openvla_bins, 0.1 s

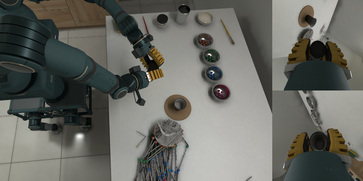R 76 -61 786, 75 -25 62, -57 22 79, 48. L 82 -111 805, 59 78 20, 56 -23 -79, 39. Camera 896, 1 -37 -93

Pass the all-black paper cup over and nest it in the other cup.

127 128 128 126 128 128 129 128 128 128 128 128 128 108
